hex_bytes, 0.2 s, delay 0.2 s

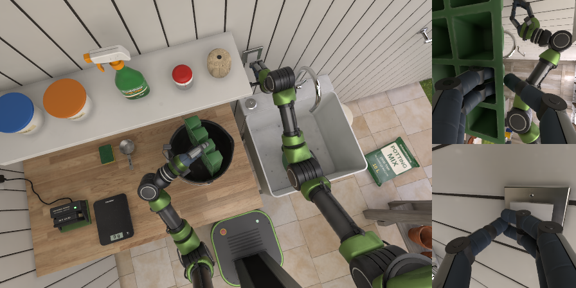R 157 944 551, -32 50 81, -18 -87 47, 0, tips 0 -4 145, 12 5 146, -12 5 146. L -44 871 198, 70 34 63, 38 -92 8, 4, tips 0 8 145, 12 -14 146, -12 -11 145. Camera 1307, 0 97 23, 100 0 0

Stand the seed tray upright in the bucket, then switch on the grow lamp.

800800800800800800FFF8008008008008008008008008008028027FA800800800FFF800800800800800800800800800
